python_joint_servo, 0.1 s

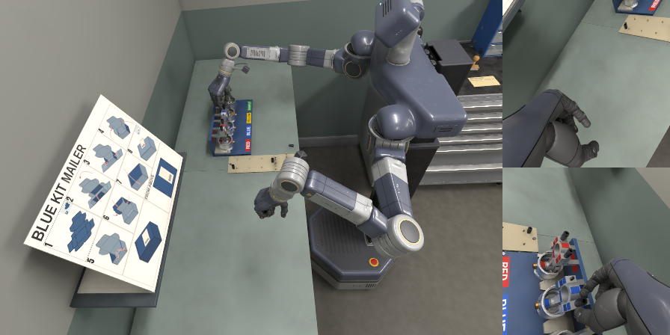R joints 39 78 -62 52 88 -76 -43, 646 -252 159, 0 0 -100, 64 77 0, 8, tips 14 30 125, 17 61 127, 7 45 72, -10 41 65, -21 40 57. L joints 78 87 -63 96 92 -96 -7, 419 372 241, -24 11 -96, -88 40 26, 12, tips 15 -27 124, 15 -65 125, 7 -43 74, -10 -40 66, -22 -39 60. Torso joints 590. Base. Camera 410 880 1074, 8 -64 -77, -100 -2 -9
right.servo_j([0.672, 1.362, -1.087, 0.910, 1.538, -1.323, -0.758])
right.gripper.move(0.008)
right.move_thumb(0.014, 0.030, 0.125)
right.move_index(0.017, 0.061, 0.127)
right.move_middle(0.007, 0.045, 0.072)
right.move_ring(-0.010, 0.041, 0.065)
right.move_little(-0.021, 0.040, 0.057)
left.servo_j([1.366, 1.513, -1.096, 1.682, 1.612, -1.670, -0.115])
left.gripper.move(0.012)
left.move_thumb(0.015, -0.027, 0.124)
left.move_index(0.015, -0.065, 0.125)
left.move_middle(0.007, -0.043, 0.074)
left.move_ring(-0.010, -0.040, 0.066)
left.move_little(-0.022, -0.039, 0.060)
torso.move(0.590)
base.move(0.000, 0.000, 0.000)

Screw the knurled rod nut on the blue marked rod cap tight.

right.gripper.move(0.002)
right.move_thumb(0.002, 0.035, 0.125)
right.move_index(0.027, 0.056, 0.127)
right.move_ring(-0.010, 0.041, 0.064)
left.move_index(0.015, -0.066, 0.125)
left.move_middle(0.006, -0.043, 0.074)
left.move_little(-0.021, -0.039, 0.060)
